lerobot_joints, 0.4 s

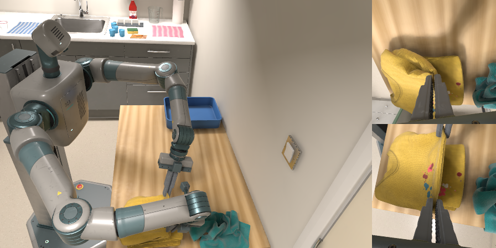R joints 83 46 -78 71 -77 105 -77, 636 -362 895, -30 23 -92, 93 28 -24, 6. L joints 101 -3 -110 74 -57 57 -6, 589 -210 895, -13 -35 -93, 93 27 -24, 5. Torso joints 631. Base. Camera 704 -914 1798, -7 79 -61, 98 16 8
{"right_j1.pos": 82.8, "right_j2.pos": 45.9, "right_j3.pos": -77.6, "right_j4.pos": 70.6, "right_j5.pos": -77.1, "right_j6.pos": 105.2, "right_j7.pos": -76.9, "right_grip.pos": 5, "left_j1.pos": 101.2, "left_j2.pos": -3.1, "left_j3.pos": -109.5, "left_j4.pos": 73.7, "left_j5.pos": -57.1, "left_j6.pos": 57.4, "left_j7.pos": -5.9, "left_grip.pos": 4, "t1.pos": 631.1, "forward.pos": 0.0, "left.pos": 0.0, "turn_left.pos": 0.0}

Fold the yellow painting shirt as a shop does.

{"right_j1.pos": 84.3, "right_j2.pos": 38.8, "right_j3.pos": -83.8, "right_j4.pos": 57.7, "right_j5.pos": -76.2, "right_j6.pos": 107.1, "right_j7.pos": -81.8, "right_grip.pos": 4, "left_j1.pos": 95.6, "left_j2.pos": -3.4, "left_j3.pos": -107.3, "left_j4.pos": 64.1, "left_j5.pos": -53.3, "left_j6.pos": 62.8, "left_j7.pos": -13.7, "left_grip.pos": 2, "t1.pos": 632.7, "forward.pos": 0.0, "left.pos": 0.0, "turn_left.pos": 0.0}
